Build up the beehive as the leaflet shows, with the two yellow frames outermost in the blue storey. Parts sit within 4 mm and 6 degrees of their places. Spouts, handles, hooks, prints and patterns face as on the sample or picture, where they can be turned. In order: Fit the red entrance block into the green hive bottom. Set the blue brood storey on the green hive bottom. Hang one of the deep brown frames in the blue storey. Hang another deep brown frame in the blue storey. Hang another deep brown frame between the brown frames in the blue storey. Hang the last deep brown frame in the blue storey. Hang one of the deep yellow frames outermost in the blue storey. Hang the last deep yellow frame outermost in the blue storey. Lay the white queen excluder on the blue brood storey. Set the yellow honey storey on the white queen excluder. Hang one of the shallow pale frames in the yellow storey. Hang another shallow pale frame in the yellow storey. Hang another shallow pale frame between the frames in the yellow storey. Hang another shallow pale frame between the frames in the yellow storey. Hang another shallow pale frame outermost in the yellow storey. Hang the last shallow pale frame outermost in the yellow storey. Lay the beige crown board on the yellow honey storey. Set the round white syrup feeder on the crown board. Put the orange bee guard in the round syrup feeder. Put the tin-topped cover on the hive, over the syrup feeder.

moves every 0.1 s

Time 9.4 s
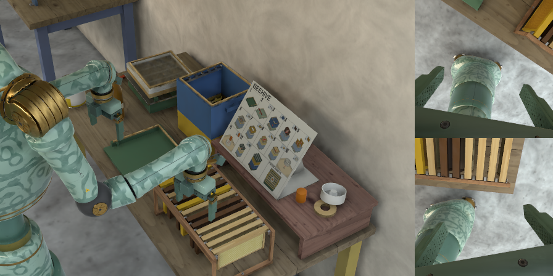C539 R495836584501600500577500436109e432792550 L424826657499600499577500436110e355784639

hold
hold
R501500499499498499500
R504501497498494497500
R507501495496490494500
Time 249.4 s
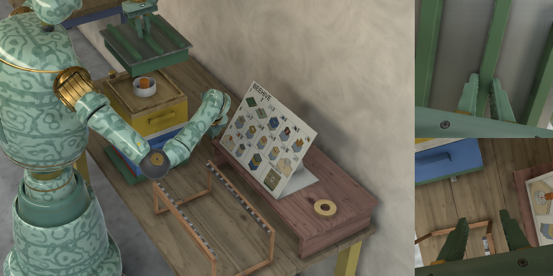C539 R500860690483594529585499552045e463827621 L448797749510598482414499449017e394758814

L496515448500499500500
L496526456
L497533467
L498530481
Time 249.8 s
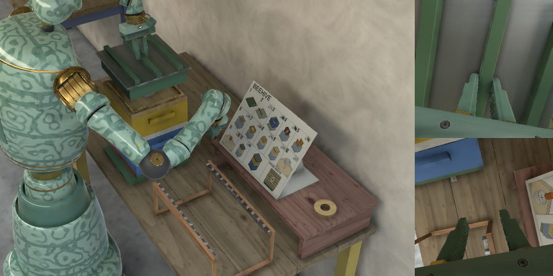C539 R500860690483594529585499552045e463827621 L447808733510598482415500448017e403760804

L499522493
L500511499
hold
hold
hold
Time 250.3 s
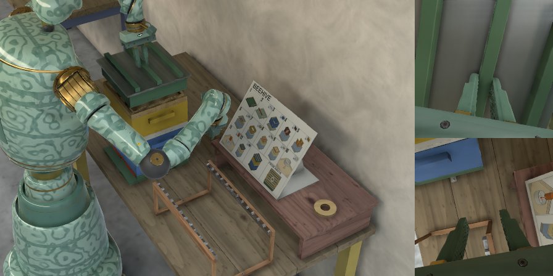C539 R500860690483594530585499552045e463827621 L447813732510598482415500448017e405763804

L498504501499500498500
L496509501499499496500
L496510501499499497500
L498509500499500499500
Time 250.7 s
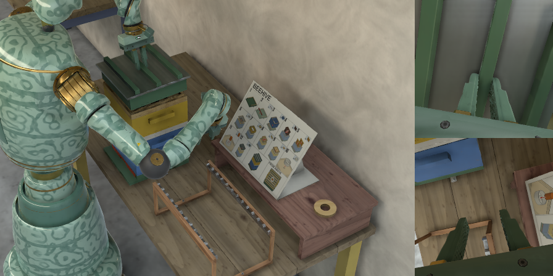C539 R500860690483594530585499552045e463827621 L446816732514597481415502447017e404765806

L500507499
L502504499
L502502499500500501500
L501503500501500502500
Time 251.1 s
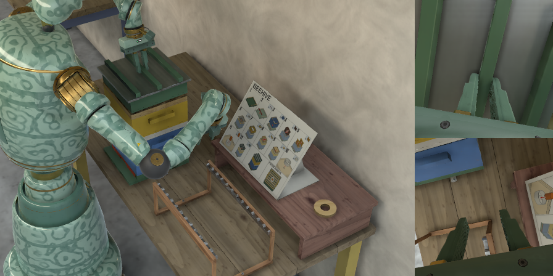C539 R500860690483594530585499552045e463827621 L447819732514597481415502447017e405767806

L500503500501500502500
L499502500501500502500
hold
hold
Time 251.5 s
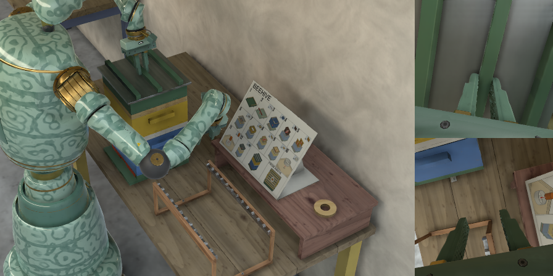C539 R500860690483594530585499552045e463827621 L447820732510598482415499448017e406768805

hold
L500500500500500500522
hold
hold
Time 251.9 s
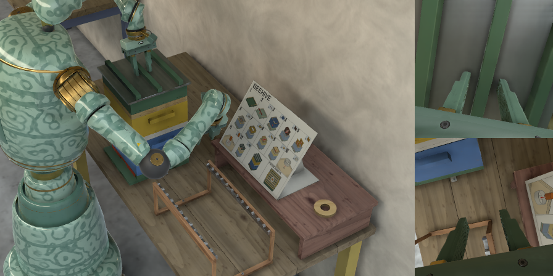C539 R500860690483594530585499552045e463827621 L447820732510598482415499448039e406768805

hold
L499496500
L499490500
L495481505
L489474515
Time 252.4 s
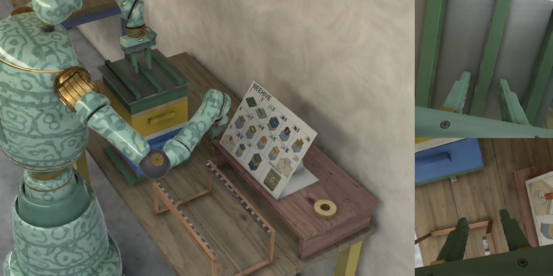C539 R500860690483594530585499552045e463827621 L447816733510598482415499448039e405765805

L482474526
L477481535
L474487539500500500540
L473492542500500501540
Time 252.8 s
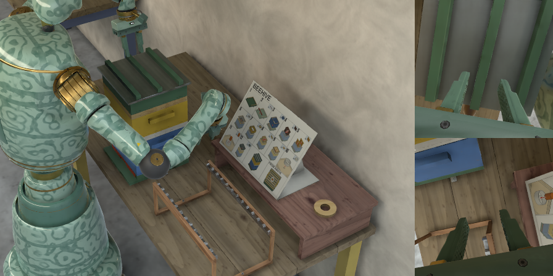C539 R500860690483594530585499552045e463827621 L438808746511598482415500447058e393761816

L472495542500500501540
L472496543501501501531
L472496542
L473496540
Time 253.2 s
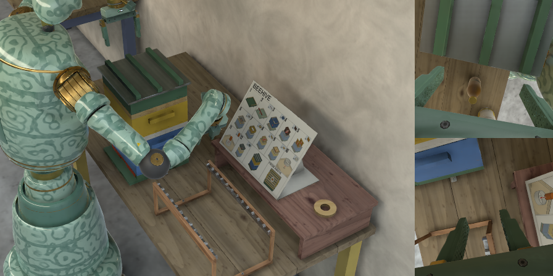C539 R500860690483594530585499552045e463827621 L427806763511598482415500448110e376763829

L478497533500500500500
L484498523
L491500513
hold
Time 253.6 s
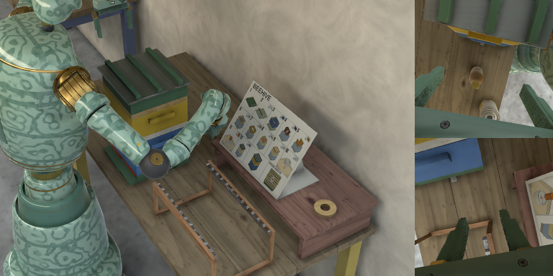C539 R500860690483594530585499552045e463827621 L420805774511598481415500448110e364766834

L499500501
hold
hold
hold
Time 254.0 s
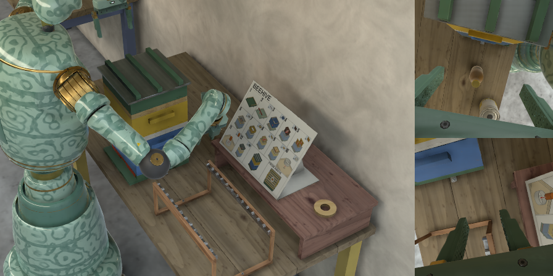C539 R500860690483594530585499552045e463827621 L420805774511598482415500448110e364766835

hold
hold
hold
hold
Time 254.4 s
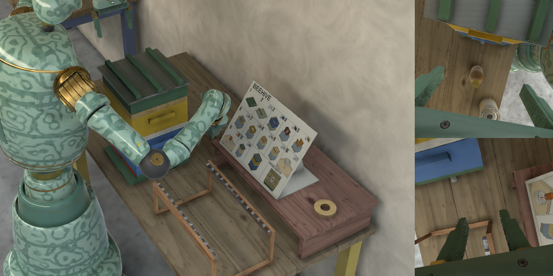C539 R500860690483594530585499552045e463827621 L420805774511598482415500448110e364766835

done
